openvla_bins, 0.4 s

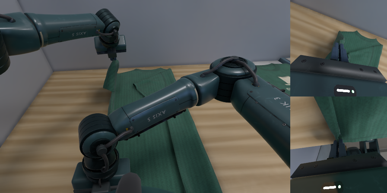R -91 256 347, -3 90 43, 99 -3 13, 4. L -142 -174 634, -13 23 97, 98 -14 16, 4. Base. Head -5 42. Camera 462, 0 -74 -67

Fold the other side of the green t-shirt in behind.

148 116 120 124 121 137 0 148 115 118 131 139 139 0 128 128 128 128 128
